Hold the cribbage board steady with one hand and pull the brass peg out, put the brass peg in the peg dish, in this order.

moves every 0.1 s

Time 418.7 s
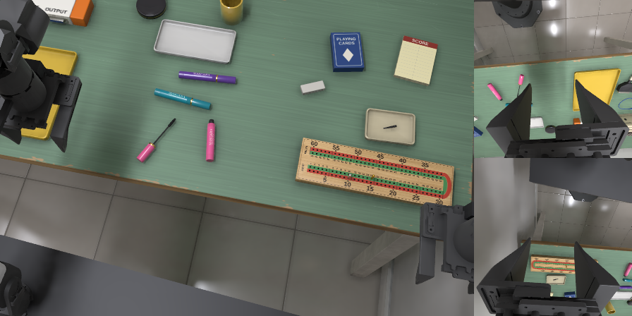C569 R576695273500600500403500525075 L419695330500600500403500526075

R500500500500500500486 L500500500500500500481
R499502504 L507502500500500499500
R497505511500500500474 L518504501500499498471
R496508520499501500500 L533507503501498496500
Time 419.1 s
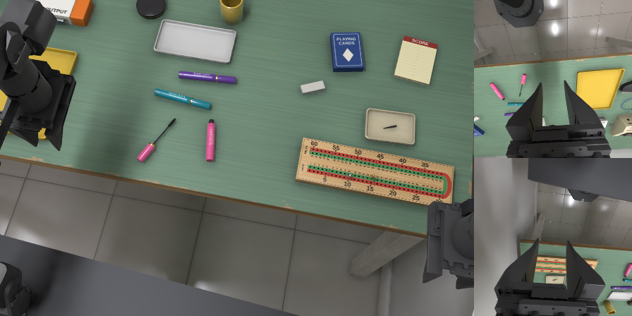C569 R576696276500600500403499525047 L423696330501600500403501525037

R496511528499502500487 L547509505501497494481
R495515534499502499500 L557511505501497492500
R494518538498502499486 L561512504501497492482
R493518540 L562512503502497492500
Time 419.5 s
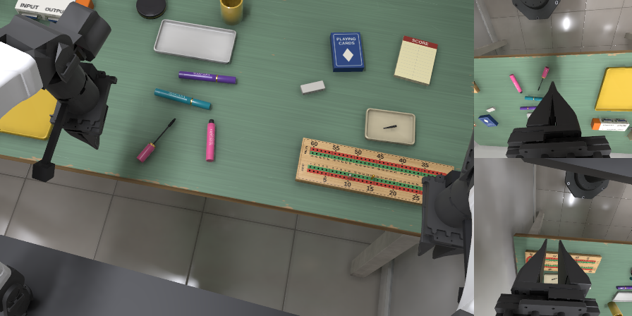C569 R574702288500600498404500527020 L443700332510599502403509523000

R492517540498502500500 L561511503502497492500
R491517541 L561511503501497492500
R491517542498502499500 L561511503501497492500
R492518542 L560512504501497492500
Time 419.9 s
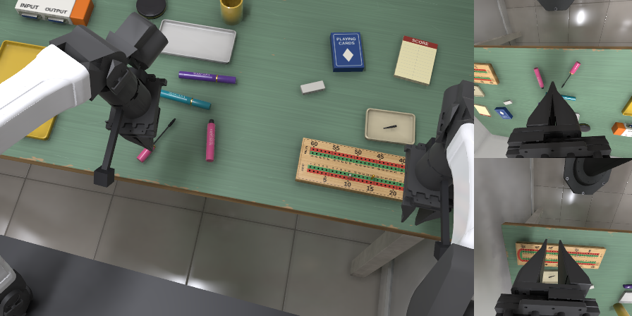C569 R570708303500600496404501529020 L465704333519598504404518520000

R492519542498502499500 L561513505501496492500
R492521541498502499500 L562514506501496492500
R493522540498502499500 L562513505501497491500
R494521535 L561512504502497491500
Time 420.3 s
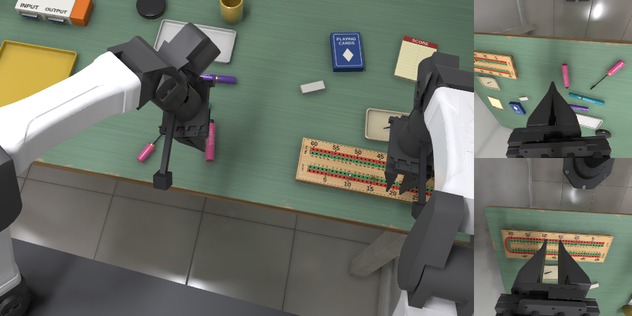C569 R568714317500600494405502531020 L484708335528596506405526516000

R494521530498501500500 L562512503501497492500
R495520524 L562513504501497492500
R497520519498502500500 L562514504501497492500
R497518514 L562514503501497492500
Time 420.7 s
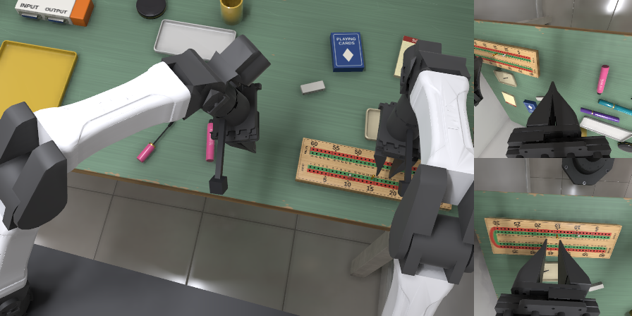C569 R566723328500600493405502532020 L509713336538592509408536513000

R498516510 L561514503501497492500
R499511507 L559515504501497492500
L556518504502497492500
R500503502 L550520504502497492500
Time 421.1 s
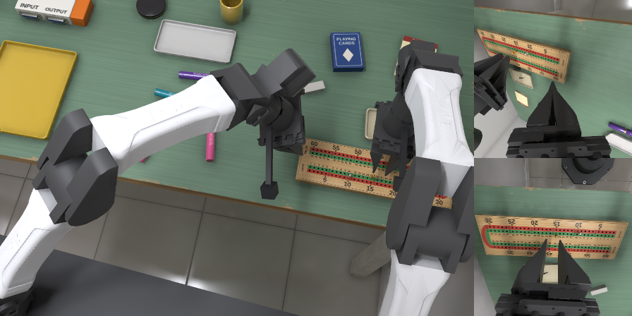C569 R566726330500600492405503532020 L530719337546588512412545511000

L541521504501497493500
L533520504501498494500
L526518503501498495500
L518514503501498496500
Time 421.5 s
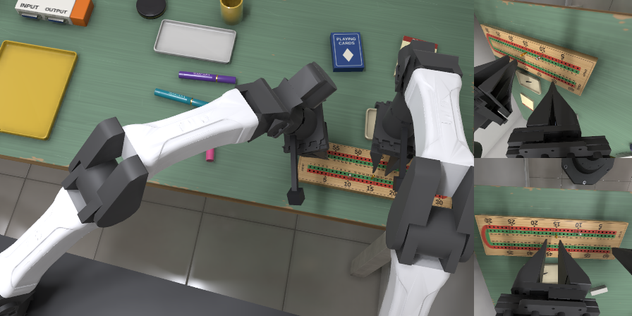C569 R566726330500600492405503532020 L542726338552584514415551509000

hold
hold
hold
R499502501 L501502501500500500500
R496506500 L498508501498504501500
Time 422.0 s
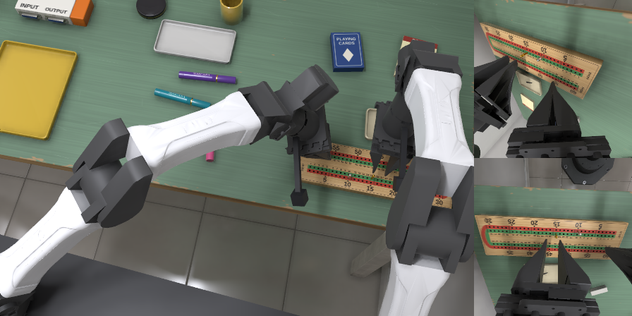C569 R566726330500600492405503532020 L543727338553584514415552509000

R494511500501500500500 L494514501495508502500
R495514499 L494518499495508502500
R497512500 L496517500
R498510501 L498516500500502500500
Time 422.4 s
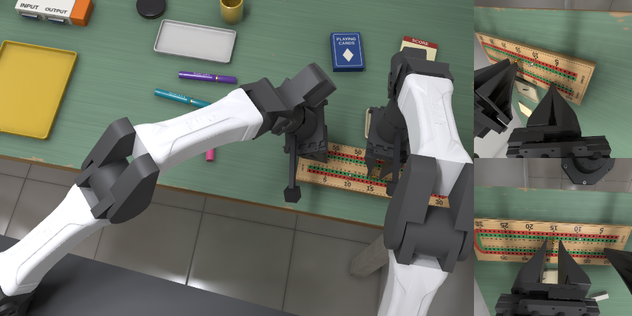C569 R564730329500600492405502532020 L541731339552585507415551513000

R499508501 L499516500
R499507501 L500515500
R499506500 L500512500
R500505500 L499511500
